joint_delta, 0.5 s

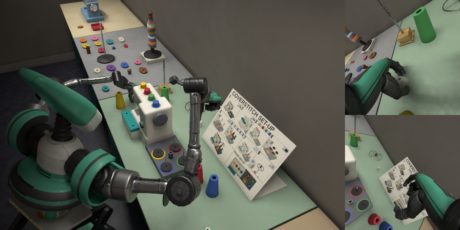R joints 132 72 -61 96 86 -103 23, 518 -380 323, 1 0 -100, 100 0 1, 43, tips 15 7 119, 15 86 119, 7 43 74, -10 40 66, -21 39 60. L joints 115 42 -98 77 69 -57 45, 736 215 14, 0 0 -100, -100 -2 0, 38, tips 15 -21 124, 23 -73 125, 6 -73 125, -10 -40 66, -22 -40 60. Torso joints 87. Base. Camera -240 -777 1008, 63 46 -63, 59 -81 0

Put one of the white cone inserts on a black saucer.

R501500501500500499500501t500500500i500500500m500501499r500500500l501500499 L514502506505510480494490t500494500i500506500m500507500r500500500l500500500 B500500500
